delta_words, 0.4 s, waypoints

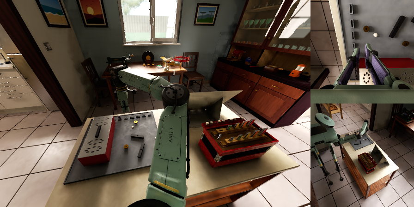R -198 434 549, 0 100 -1, 19 -1 -98, 14. Base. Camera 571, 0 58 82, 100 0 0

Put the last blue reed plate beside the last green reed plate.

R left 69 down 41 away 25 tipaway 0 B500500500
